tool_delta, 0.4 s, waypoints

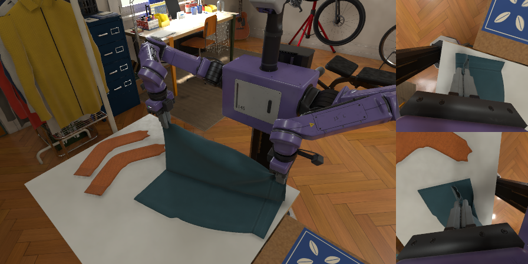R -147 528 757, 7 99 7, 59 -10 80, 6. L 240 616 547, 12 98 14, -59 18 -79, 6. Base. Camera 1567, -3 60 80, 100 5 0

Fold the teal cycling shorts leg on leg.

R501568470507501500499 L501460488488499500501
